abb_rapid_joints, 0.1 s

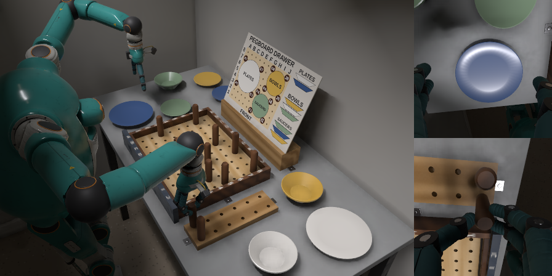R joints 68 95 -61 112 -82 82 17, 387 -396 116, -1 0 -100, -95 -31 1, 15, tips 0 -17 145, 12 15 147, -12 16 146. L joints 94 92 -80 121 -77 83 -41, 374 316 166, 0 0 -100, 0 -100 0, 126, tips 0 75 145, 12 -74 147, -12 -74 147. Torso joints 481. Base. Camera 199 -1130 974, 24 74 -62, 95 -32 -2
T_ROB_R: MoveAbsJ [67.5,94.6,-60.7,112.4,-82.0,82.3,16.9], vmax, fine, tool0;
T_ROB_R: g_MoveTo 15.2;
T_ROB_R: Set_thumb [0.0,-16.8,144.9];
T_ROB_R: Set_index [11.5,15.5,146.6];
T_ROB_R: Set_middle [-11.5,15.6,146.0];
T_ROB_L: MoveAbsJ [94.4,91.6,-79.6,121.2,-76.5,83.3,-40.5], vmax, fine, tool0;
T_ROB_L: g_MoveTo 126.1;
T_ROB_L: Set_thumb [0.0,75.1,145.4];
T_ROB_L: Set_index [11.5,-74.0,146.6];
T_ROB_L: Set_middle [-11.5,-74.0,146.6];
Set_torso [480.6];
Set_base [0.0,0.0,0.0];

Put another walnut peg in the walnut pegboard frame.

T_ROB_R: MoveAbsJ [69.8,95.2,-59.0,112.2,-79.8,85.8,16.9], vmax, fine, tool0;
T_ROB_R: g_MoveTo 0.6;
T_ROB_R: Set_thumb [0.0,-0.8,137.8];
T_ROB_R: Set_index [11.5,0.6,140.6];
T_ROB_R: Set_middle [-11.5,3.6,142.0];
Set_base [0.1,-0.1,0.0];
